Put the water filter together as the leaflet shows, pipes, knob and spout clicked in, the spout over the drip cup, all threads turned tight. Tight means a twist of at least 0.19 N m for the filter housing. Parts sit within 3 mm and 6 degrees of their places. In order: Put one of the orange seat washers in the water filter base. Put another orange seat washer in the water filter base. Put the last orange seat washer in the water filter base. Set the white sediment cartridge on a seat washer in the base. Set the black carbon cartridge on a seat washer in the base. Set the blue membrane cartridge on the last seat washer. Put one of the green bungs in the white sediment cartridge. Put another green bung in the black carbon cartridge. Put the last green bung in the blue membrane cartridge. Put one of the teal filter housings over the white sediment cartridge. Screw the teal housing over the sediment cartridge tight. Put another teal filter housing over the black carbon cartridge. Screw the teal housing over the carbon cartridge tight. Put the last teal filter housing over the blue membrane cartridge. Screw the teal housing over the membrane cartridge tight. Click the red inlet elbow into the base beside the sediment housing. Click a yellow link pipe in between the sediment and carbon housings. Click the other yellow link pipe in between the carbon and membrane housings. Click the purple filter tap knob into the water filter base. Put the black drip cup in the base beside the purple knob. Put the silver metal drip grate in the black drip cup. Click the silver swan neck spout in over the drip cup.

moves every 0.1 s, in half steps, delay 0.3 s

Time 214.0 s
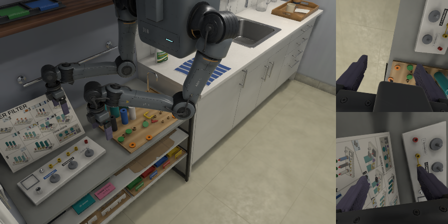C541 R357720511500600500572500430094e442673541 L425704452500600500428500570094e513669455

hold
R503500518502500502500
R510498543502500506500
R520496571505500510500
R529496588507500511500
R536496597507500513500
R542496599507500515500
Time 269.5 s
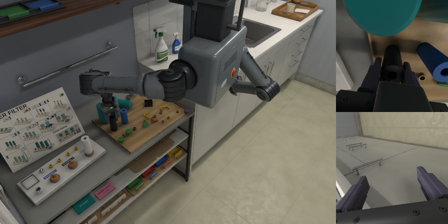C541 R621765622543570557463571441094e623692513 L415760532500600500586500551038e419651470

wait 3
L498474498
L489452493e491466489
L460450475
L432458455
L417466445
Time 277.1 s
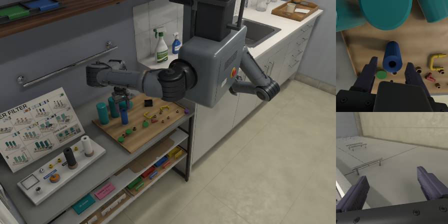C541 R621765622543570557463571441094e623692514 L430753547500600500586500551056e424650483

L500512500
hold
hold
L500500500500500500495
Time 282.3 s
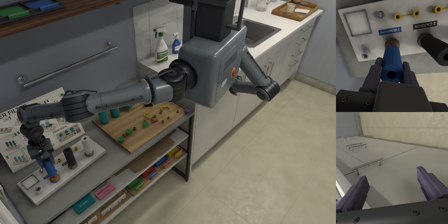C541 R621765622543570557463571441094e623692513 L357742439500600500586500551038e421640418

L500518502
L500524502
L500526500
L500524500
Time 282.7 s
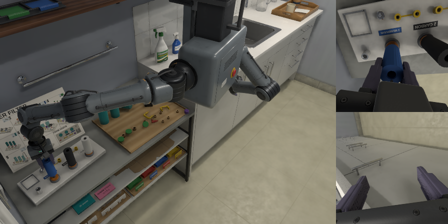C541 R621765622543570557463571441094e623692513 L357744439500600500586500551038e421640418

L500518500
L500510500
hold
L500500500
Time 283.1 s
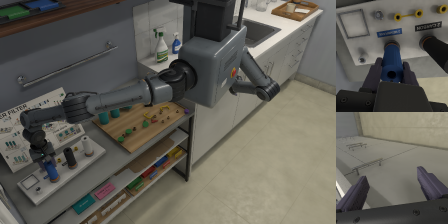C541 R621765622543570557463571441094e623692513 L357749439500600500586500551038e420643420

hold
L500500500500500500518
hold
hold
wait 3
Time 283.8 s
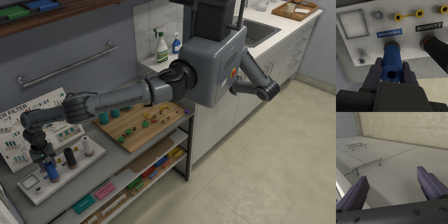C541 R621765622543570557463571441094e623692513 L357750439500600500586500551038e420644420

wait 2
L500474500
L504446502500502500500
L521428512500508500500
L544430524500512500500
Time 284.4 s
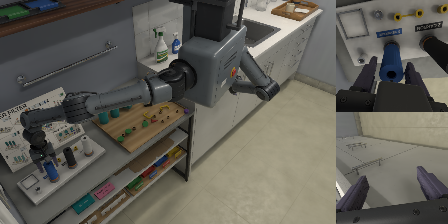C541 R621765622543570557463571441094e623692513 L357750439500600500586500551056e420644420

L567462539500514500500
L584498549500516498500e519486460
L593514553500516498500
L593518553500516498500
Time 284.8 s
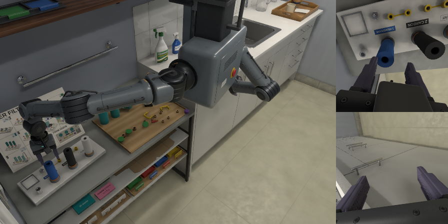C541 R621765622543570557463571441094e623692513 L362736442499600500589501546056e423637412

L591518555500516500500
L589518557502516500500
L585520561502516498500
L582520566500516498497e484500525
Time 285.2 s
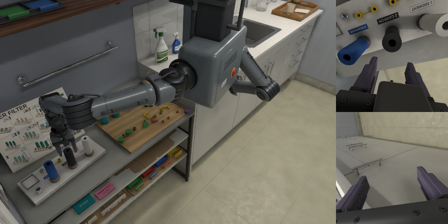C541 R621765622543570557463571441094e623692513 L382737453500600500594500535056e427636405

L578520572500516500500e479502538
L574518574500516500500e474504546
L570518577500518498500e473508560
L563518583502518500500e472508573
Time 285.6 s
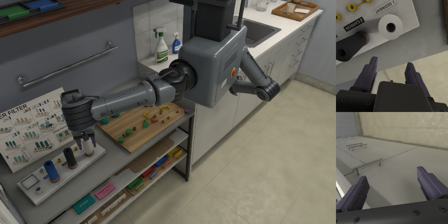C541 R621765622543570557463571441094e623692513 L401742466500600500597500524056e426637407

L559520585500516500500e473514583
L556518590500516500500e473510592
L552518592500516498500
L548518592500516498500
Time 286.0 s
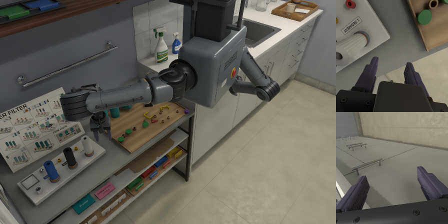C541 R621765622543570557463571441094e623692513 L416746483500600500599500511053e420639420

L546518595502516500500
L548522592502516500500
L543536583500516500500e508524596
L536550571500514500500
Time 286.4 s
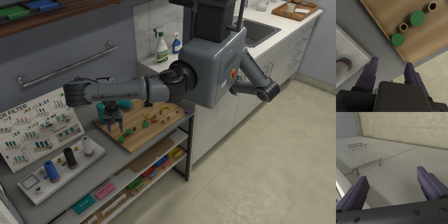C541 R621765622543570557463571441094e623692513 L428750503500600499600500498053e416642442

L522556544500510500500
L509552517500506500500
L500530502
hold
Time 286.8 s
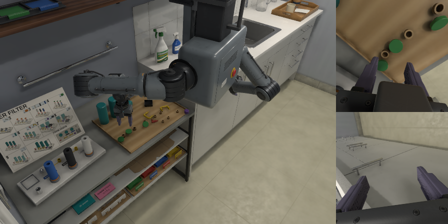C541 R621765622543570557463571441094e623692513 L437758522500600500599500487053e417648463

L498500500
L500500500
L500504498
L502524498502502502500
